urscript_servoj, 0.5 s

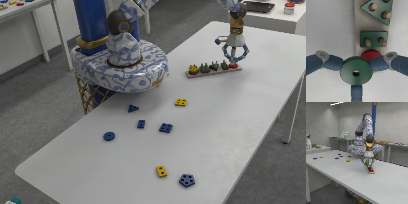R joints -72 53 -12 84 14 44 -63, 294 480 59, -1 -1 -100, -47 88 0, 41, tips 0 -29 132, 24 14 131, -24 13 131. Torso joints 537. Base. Camera 1133 -716 833, -64 51 -57, 66 75 -7
servoj([-1.2516, 0.9297, -0.2064, 1.4731, 0.2402, 0.7744, -1.1077])
rq_move(182)
set_thumb([0.000, -0.029, 0.132])
set_index([0.024, 0.014, 0.131])
set_middle([-0.024, 0.013, 0.131])
set_torso([0.537])
set_base([0.000, 0.000, 0.0000])

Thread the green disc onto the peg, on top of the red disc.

servoj([-1.2879, 0.9715, -0.1974, 1.3962, 0.2359, 0.7987, -1.0623])
rq_move(209)
set_thumb([0.000, -0.023, 0.130])
set_index([0.015, 0.009, 0.127])
set_middle([-0.016, 0.009, 0.127])
